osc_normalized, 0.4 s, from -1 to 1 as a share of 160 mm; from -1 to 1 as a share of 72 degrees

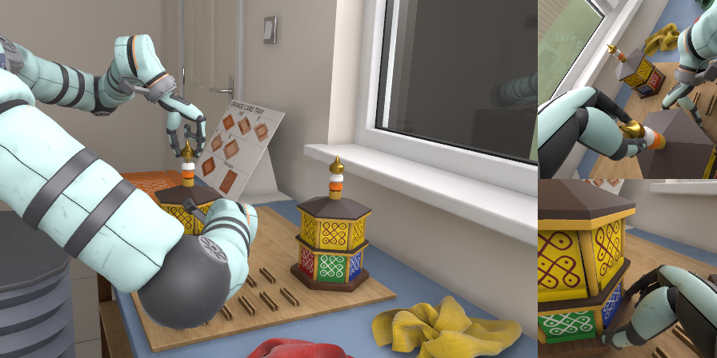R 448 60 34, -33 59 -74, 87 49 1, 36, tips 13 6 104, 12 73 105, 5 36 62. L 417 115 234, 1 -1 -100, -91 42 -1, 13, tips 13 -21 104, 12 -55 106, 5 -38 53. Base. Camera 172 -770 415, 41 88 -25, 91 -42 3

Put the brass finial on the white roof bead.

[0.000, 0.000, 0.000, 0.000, 0.000, 0.000, 0.11, -0.012, -0.001, 0.003, 0.007, -0.002, 0.000, 0.000, 0.000, 0.000, -0.001, -0.002, -0.035, 0.000, 0.000, 0.000, 1.00, 0.000, 0.000, 0.000, 0.000, 0.000, 0.000, 0.000, 0.000, 0.000, 0.000, 0.000, 0.000]
